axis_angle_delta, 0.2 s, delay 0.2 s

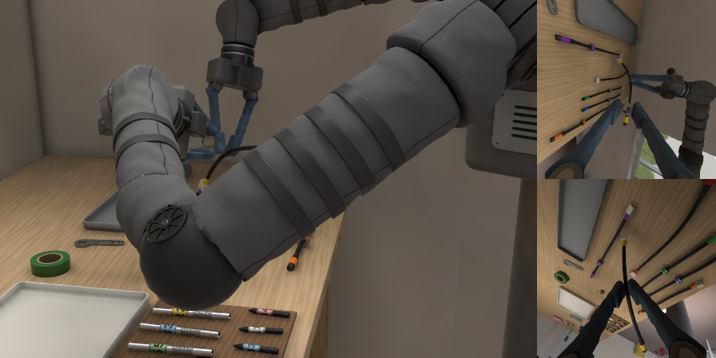R 645 -72 911, -12 38 -92, -41 -86 -30, 7. L 559 85 976, 30 -84 -45, 15 -42 90, 20. Camera -199 946 1295, 56 -76 -32, -81 -59 -1

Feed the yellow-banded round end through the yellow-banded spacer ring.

right position: 0.0 -0.8 0.7; rotation: -0.09 0.41 -0.91 41.6; gripper: 0.7
left position: 1.5 0.5 2.7; rotation: -0.95 -0.32 0.03 12.5; gripper: 0.0
